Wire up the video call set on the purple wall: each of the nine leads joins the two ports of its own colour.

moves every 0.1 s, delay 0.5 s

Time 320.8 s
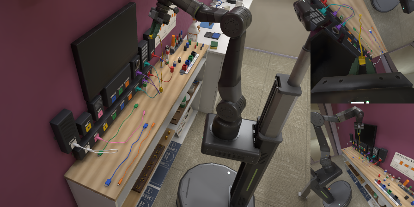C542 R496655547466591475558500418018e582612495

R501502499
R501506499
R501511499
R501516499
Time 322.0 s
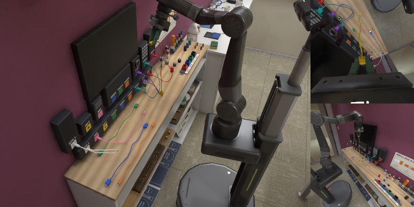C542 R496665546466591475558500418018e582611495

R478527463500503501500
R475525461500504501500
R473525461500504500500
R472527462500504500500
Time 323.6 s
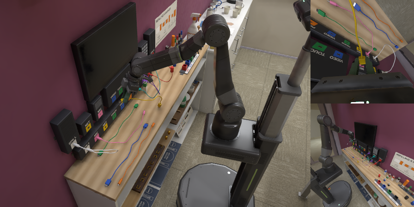C542 R458720495460591488529500404018e558617485

R492533496500518501500
R493531499500517501500
R495527501499515500500
R496523502499513500500
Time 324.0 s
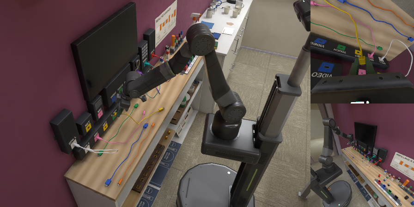C542 R449738488459591498504500400018e543624480

R497519503500511501500
R499516503500509501500
R500513503500507500500
R500510503500505500500
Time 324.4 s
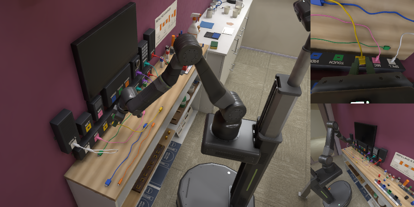C542 R445753486459591510478501402018e531632475

R500507502
R500504501500501500500
hold
R501500500
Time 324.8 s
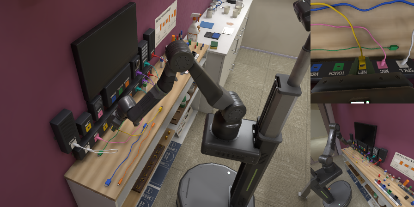C542 R443762487461591516462500408018e524638473

hold
hold
hold
hold
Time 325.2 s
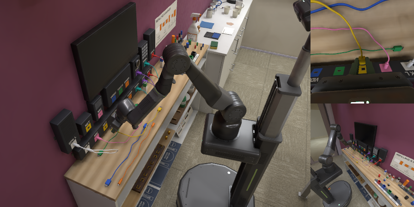C542 R443766487462591518458500409018e522641473

R502499501
hold
hold
R501499501
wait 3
R496499502500500501500
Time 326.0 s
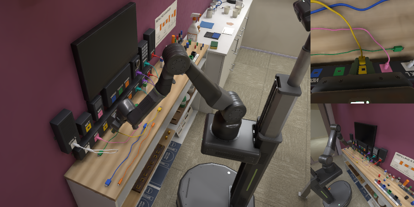C542 R443766487462591518458500409018e521641473

R491498505500500502500
R488499506500500502500
R489499506
R493499504
R496498503
R497499502
R496499503
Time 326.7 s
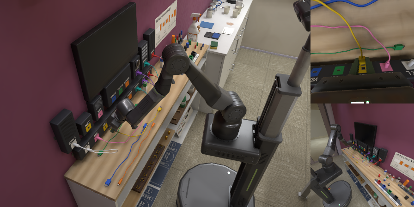C542 R441766488461590518458500409018e521641474

R494499504
R491499505
R486499507
R482499509
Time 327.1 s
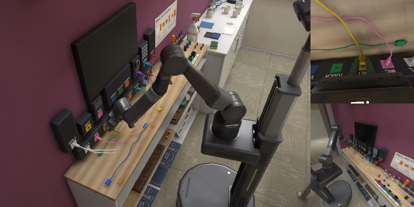C542 R437766490460590518458500409018e519643474

R484499508501500502500
R488499506
R493499503
R497499501
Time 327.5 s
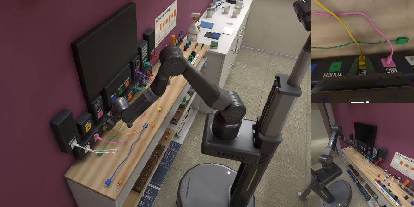C542 R435766491461590518458500409018e518644475

R498499501
R498499502
hold
hold
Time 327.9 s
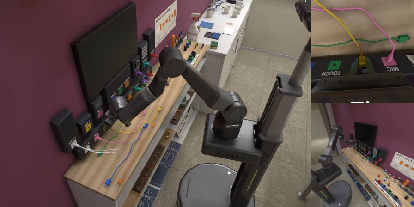C542 R433766492462591518458500409018e516646475

R499499502
R500499501500500502510
hold
hold
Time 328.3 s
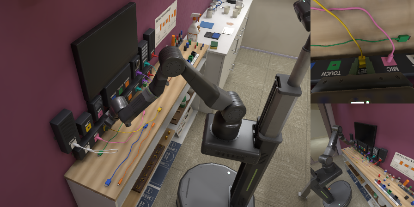C542 R433766492461590518458500409018e517645475

hold
R502497500
R506489498
R511481497500501500500
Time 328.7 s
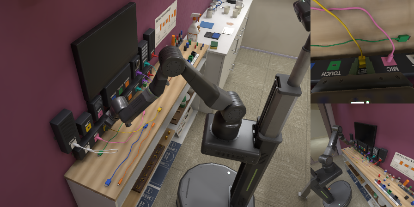C542 R433766492460590518458499409018e517645475

R520475500500504500500
R528475505500508500503
R532487513500514500500
R532502520500518500500
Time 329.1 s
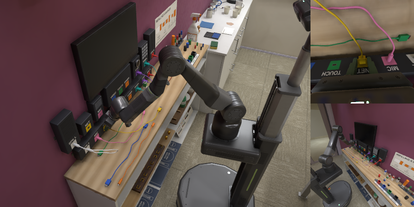C542 R433765492460590518458499409028e517644475

R530508523500519499500
R529505523500519500500
R529501522499519500500
R528500522499519500500
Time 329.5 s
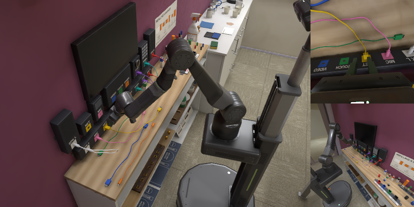C542 R442755493461589522450499413028e526637475

R527500522500519500500
R527500521500519500500
R528500521500519500500
R528499521500519500500
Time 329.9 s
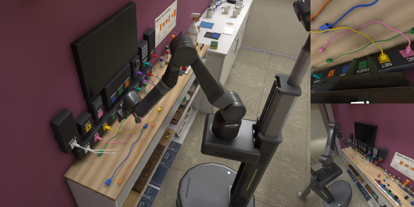C542 R455758502469590532428499431031e529634478

R527499521500519500500
R527500521499519499500
R528500521499519499500
R528500520500519500500
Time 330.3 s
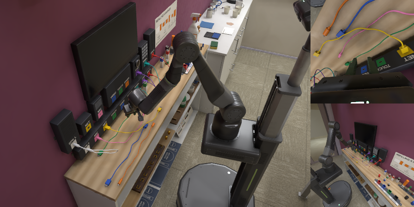C542 R466758511479590538411499454031e531632481

R528500520500519500500
R527500520500519500500
R528500521500519500500
R529501521500519500500
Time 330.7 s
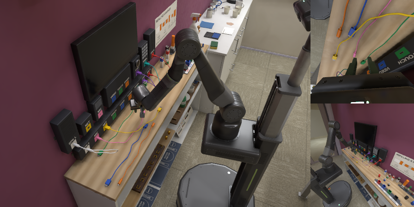C542 R478758520491590542402499481031e533630484

R532508523500518500500
R534516524500516500500
R529517521500511500500
R521513515500507500500
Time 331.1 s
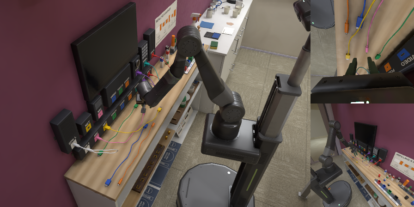C542 R489758529503591542400499509031e535629488

R511507507500504500500
hold
hold
hold
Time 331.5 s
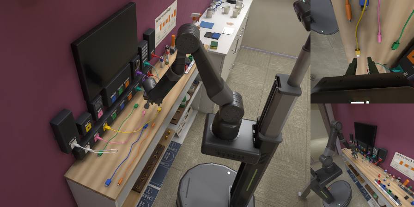C542 R503763539513591540406499534031e535630495

hold
hold
hold
hold
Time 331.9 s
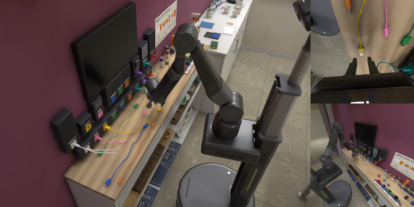C542 R506766542515591539408499538031e533631499

hold
R501508500
R502516500500500499500
R502520500
R501519500
R501518500
R501515500
R501508500
hold
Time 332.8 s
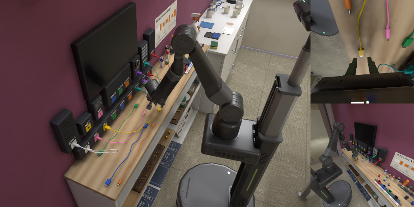C542 R507769542516591539408499538031e530633499

hold
R501499499500500500468
hold
hold
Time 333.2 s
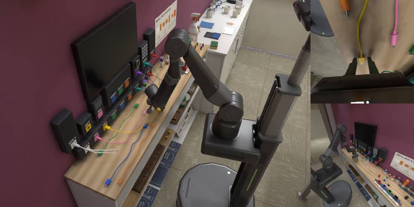C542 R506777542516591539408500538031e524639502

hold
R501500500
hold
R501498500
R500490499
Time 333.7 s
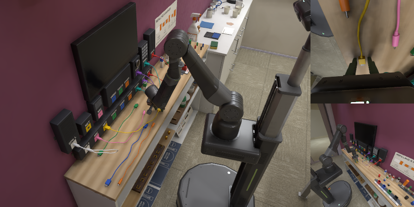C542 R507778542516591539408500538031e524639502

R499479498
R497465495500498500500
R496455493500496500500
R494451490500491500500
R491452488500486500500
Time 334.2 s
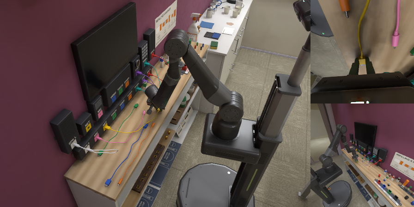C542 R507777542516591539408500538018e524639502

R488454485500483500500
R487456483500482500500
R485459479500481500500
R482463476500482500500
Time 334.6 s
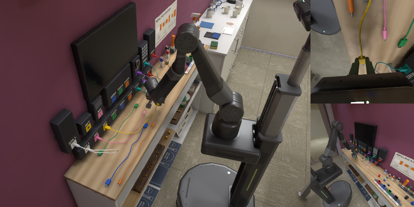C542 R505761540514591540406500534018e534630497

R480466473500482500500
R478468471500482500500
R478469470500481500500
R477469469500481500500
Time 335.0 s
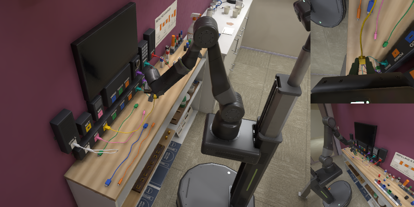C542 R499742533503591542400499509018e551620490

R476472466500482500500
R473475463500482500500
R471481459500483500500
R469487457499484500500
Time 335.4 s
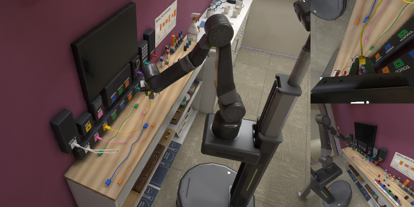C542 R490727521492591542402500481018e563615485

R469492456499485500500
R469494455500486500500
R469495455500486500500
R468495455499486501500
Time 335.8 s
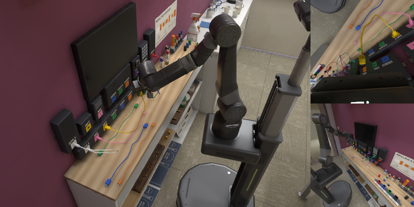C542 R481717508482590539409500458018e567614481

R469495456499486501500
R469496456500486500500
R467503459500486500500
R465512464500486500500
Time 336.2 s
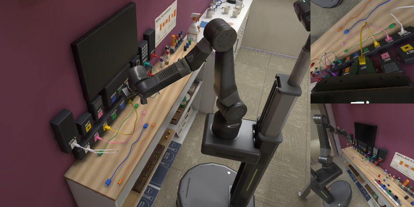C542 R465712486474591533422501437018e562616476

R465525476499487501500
R467535488499488501500
R472539498499490501500
R477537502500492501500
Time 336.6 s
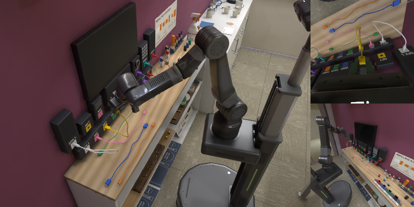C542 R451711467467591527437501422018e554620469

R485530503
R492522504
R497511503
R500503502
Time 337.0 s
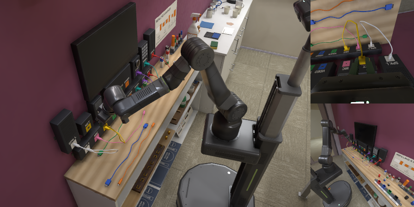C542 R438721458463591521451500413018e540628462

hold
R502499501
hold
hold
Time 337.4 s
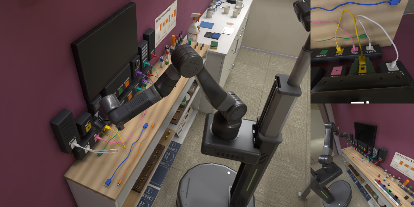C542 R430735458462590518457500410018e531635461

hold
R502499502
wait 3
R495498504500499500500
R490498507
R488499508500500501500
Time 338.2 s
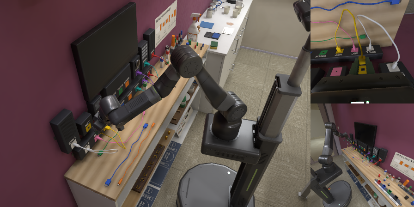C542 R430736459461590518457500410018e530636461

R489499506
R492499505
R495499503
R497499503
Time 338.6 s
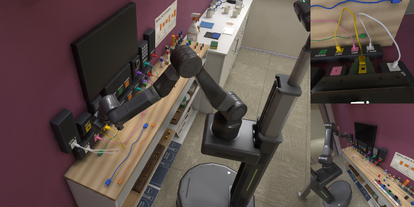C542 R428736460461590518458500409018e530636461

R497498503
R494499504
R491500505
R487499507
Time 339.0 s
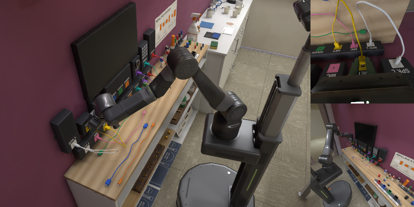C542 R424736462461590518458500409018e527638462

R483499509
R483499509
R488499506
R493499504
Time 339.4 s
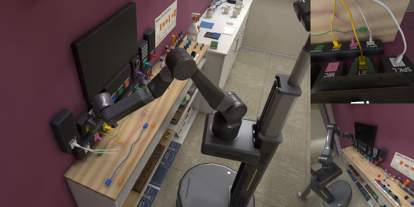C542 R421736463461590518458500409018e525640462

R497499502
R498499502
R498499502
hold
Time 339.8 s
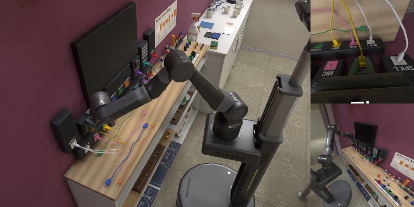C542 R419736464463591518458501409018e522642463

hold
R499499502
R500499502501500502510
hold
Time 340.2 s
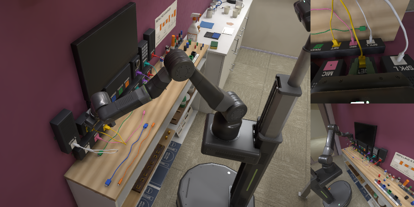C542 R419736464462591518458500409018e523641463

R500499501500500501500
R501499501
R502497500
R505489499
R510481498
R520475500500503500500
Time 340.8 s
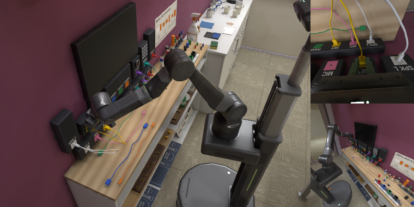C542 R419736464461590518458500409026e524641463

R529475505500507500496
R534489516500512500500
R537506527500516500500
R533517533500517500500
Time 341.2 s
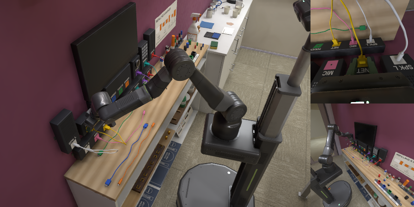C542 R420734464461590518458500409028e525640463

R529518535500518500500
R527518536500518500500
R525518537500518500500
R525518537500518500500
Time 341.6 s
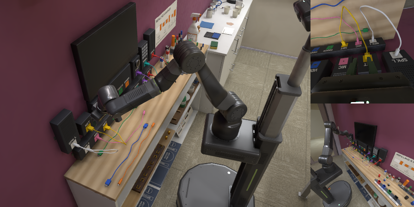C542 R430726466463590522449500414028e534632464

R525518537500518500500
R525518536500518500500
R525518536500518500500
R525518536500518500500
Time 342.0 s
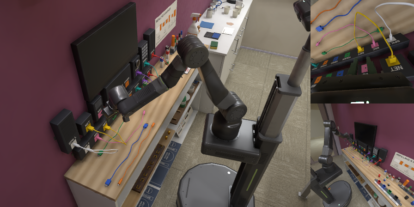C542 R443734480469590531428499430024e537629469

R526518536500518500500
R526519536500518500500
R525519536500518500500
R525519536500518500500
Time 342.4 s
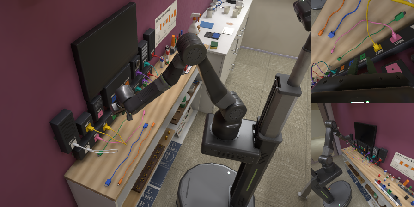C542 R452741494477590537414499449024e535629473

R526520536500517501500
R527521536500515501500
R526522533500512500500
R521518526500509500500
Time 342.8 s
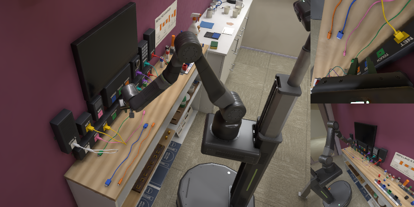C542 R464750512489590542403499477024e532631479

R515513518500506500500
R508505509
R503501502
hold
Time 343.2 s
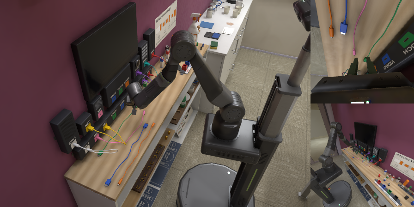C542 R473758525498590543400498500024e528634487

hold
hold
hold
hold
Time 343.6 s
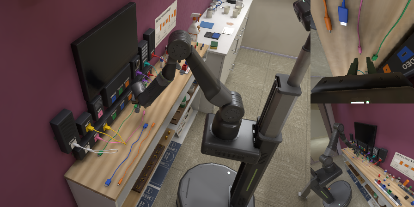C542 R481766535504591542401498512024e526636493

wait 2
R502508499500500499500
R503516498500501499500
R503521498500501499500
R503520499
R503518500
R502515500
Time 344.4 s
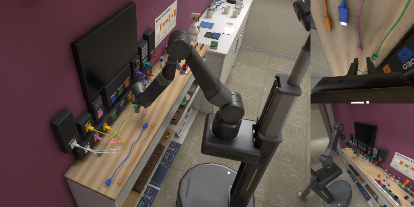C542 R481766535504590542401499511024e526636493

R501508500
hold
hold
R501500500500501500475
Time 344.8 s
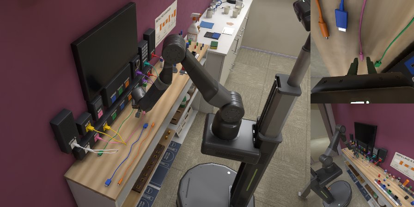C542 R482775535505590542401500512024e521641493

hold
hold
hold
hold
hold
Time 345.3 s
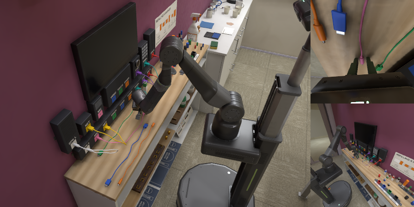C542 R482778535505590542401500513024e518644494

R500494499
R500484498
R499471496500499500500
R498458494500497500500
R497450492500494500500
